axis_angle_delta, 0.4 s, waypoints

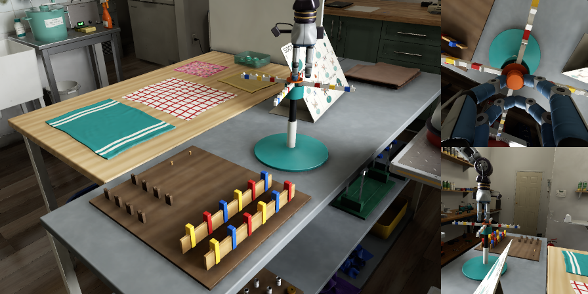R 639 128 1127, -1 0 -100, 52 -85 0, 20, tips 18 -17 146, 18 19 146, -18 5 141, -18 -4 142. Base. Camera 80 1076 1499, 60 -63 -49, -74 -67 -4

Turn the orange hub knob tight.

position: -0.1 0.5 0.1; rotation: 0.00 0.01 -1.00 20.8; gripper: 0.5; thumb: 0.0 3.5 -2.1; index: 0.0 -4.8 -3.2; middle: 0.0 -3.2 -2.3; ring: 0.0 3.2 -2.4
base: 0.0 0.0 0.0
